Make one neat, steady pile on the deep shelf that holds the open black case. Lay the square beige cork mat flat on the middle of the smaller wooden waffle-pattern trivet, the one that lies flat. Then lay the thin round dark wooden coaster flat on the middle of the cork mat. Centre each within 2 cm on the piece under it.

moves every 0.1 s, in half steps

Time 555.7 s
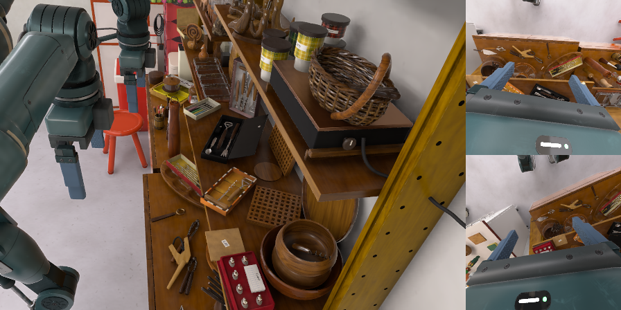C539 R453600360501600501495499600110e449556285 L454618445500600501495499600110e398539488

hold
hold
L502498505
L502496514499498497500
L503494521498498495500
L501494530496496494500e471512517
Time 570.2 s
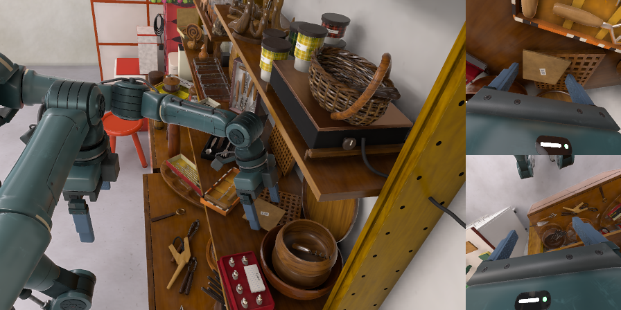C539 R453625360501600501495499600110e449581285 L535660397533592481550500587094e451617441

hold
hold
L500500500
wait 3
L500498500
hold
hold
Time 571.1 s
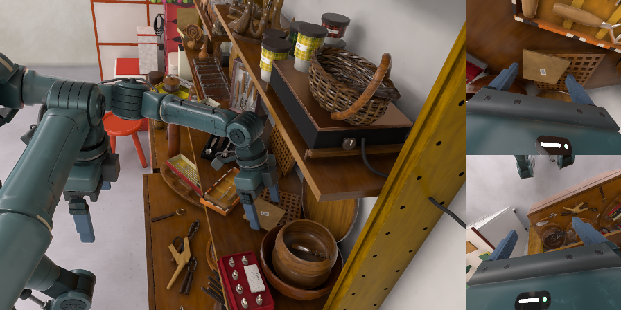C539 R453625360501600501495499600110e449581285 L535659397533593481550500587094e451616441

hold
L502500501500500500478
hold
L500500500
hold
hold
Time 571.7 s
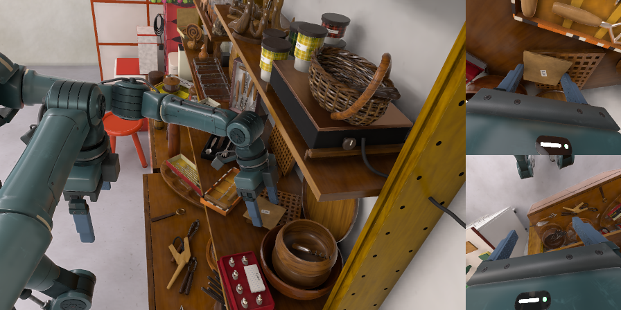C539 R453625360501600501495499600110e449581285 L535659397533593481550500587075e451616441

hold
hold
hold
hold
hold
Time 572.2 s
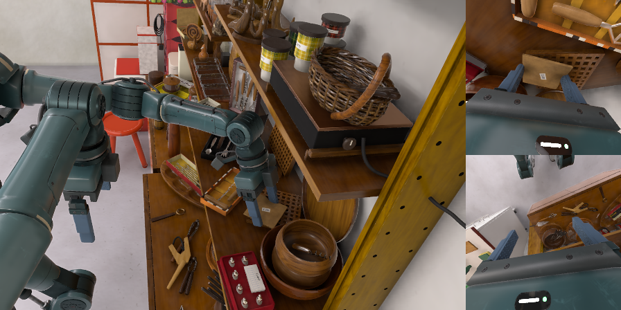C539 R453625360501600501495499600110e449581285 L535659397533593481550500587074e451616441

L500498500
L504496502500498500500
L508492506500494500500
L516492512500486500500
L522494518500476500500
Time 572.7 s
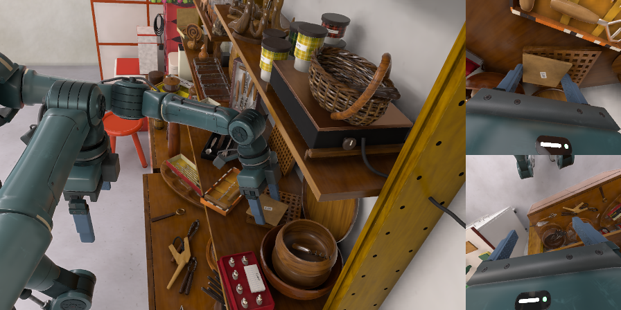C539 R453625360501600501495499600110e449581285 L537658398534593482546500589077e451615439

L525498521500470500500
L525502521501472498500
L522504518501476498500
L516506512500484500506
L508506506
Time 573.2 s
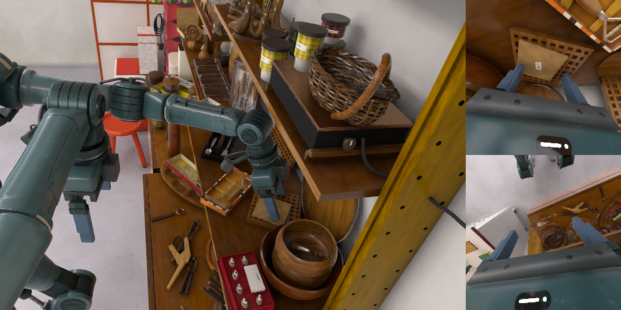C539 R453625360501600501495499600110e449581285 L543659403537592491524500597077e452613434

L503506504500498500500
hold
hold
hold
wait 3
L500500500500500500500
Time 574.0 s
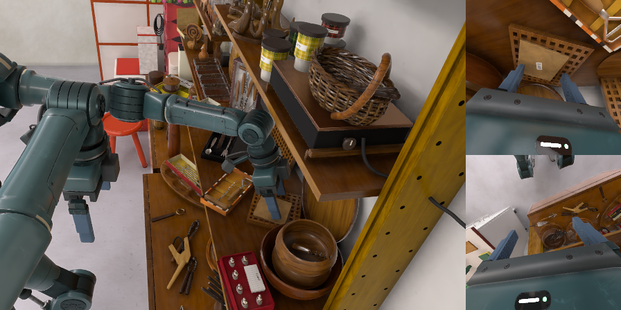C539 R453625360501600501495499600110e449581285 L543659404537592490523501597073e452613433

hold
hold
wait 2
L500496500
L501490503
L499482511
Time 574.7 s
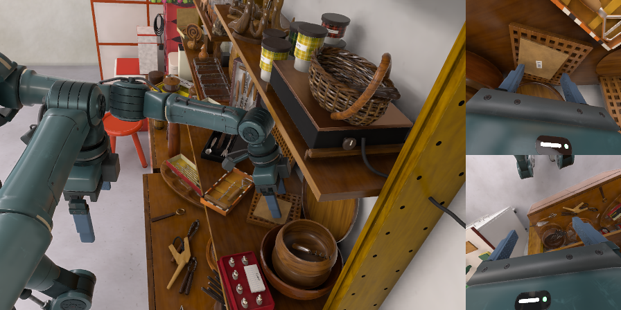C539 R453625360501600501495499600110e449581285 L543657404537592490524501597073e452612433

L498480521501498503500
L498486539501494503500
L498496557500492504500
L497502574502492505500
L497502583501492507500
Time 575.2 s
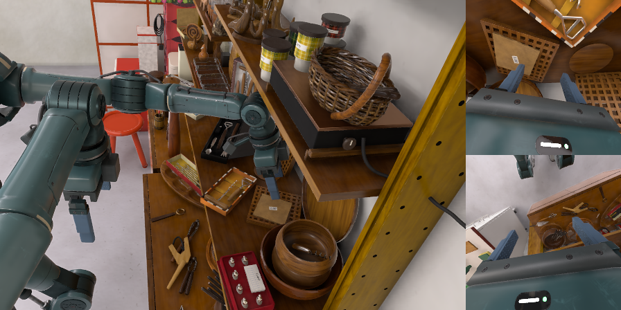C539 R453625360501600501495499600110e449581285 L542655418534594493518500598073e452611439

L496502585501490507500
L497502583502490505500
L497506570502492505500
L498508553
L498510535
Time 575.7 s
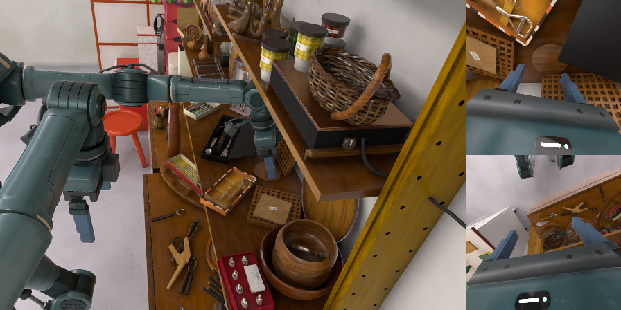C539 R453625360501600501495499600110e449581285 L542656437530595496512501599073e451610445

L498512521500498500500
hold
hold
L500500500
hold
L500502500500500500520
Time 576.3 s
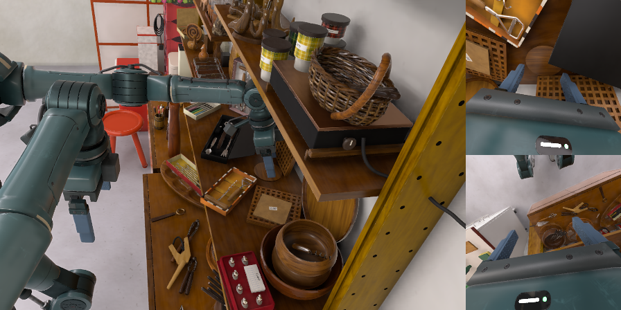C539 R453625360501600501495499600110e449581285 L541658438530595496511501599073e450611446

L500504500
L500508500502500501500
L498512499
L499512497
L500510500
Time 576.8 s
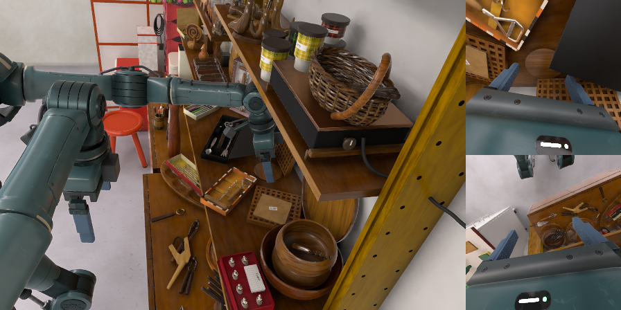C539 R453625360501600501495499600110e449581285 L541660438530595497511500599093e450612446

L500510500
L500512500
L500512500
L500510500
L500508500
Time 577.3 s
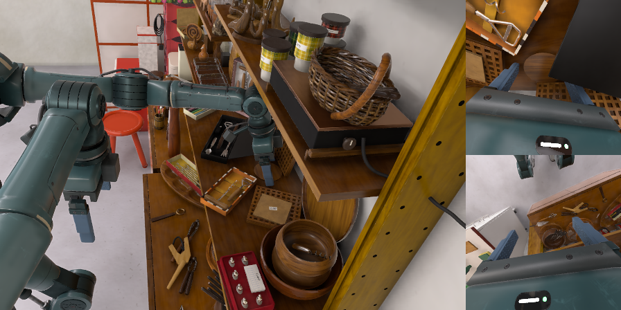C539 R453625360501600501495499600110e449581285 L541663438530595497511500599093e450613446

L500508500
L500500500
hold
hold
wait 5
L500498500
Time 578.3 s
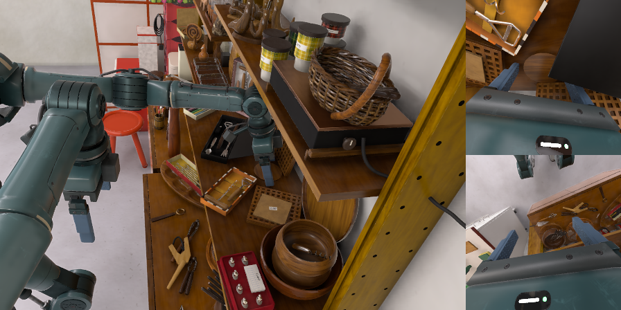C539 R453625360501600501495499600110e449581285 L541663438530595497511500599093e450613446

hold
hold
L500500500
L500500500500500500480
hold
hold
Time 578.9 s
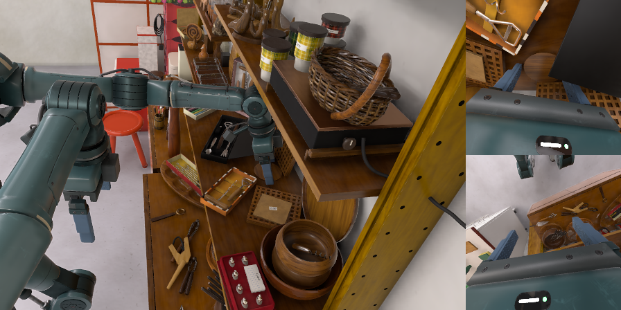C539 R453625360501600501495499600110e449581285 L541663438530595497511500599079e450613446

hold
hold
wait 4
L500494500
L501486498
L501474494
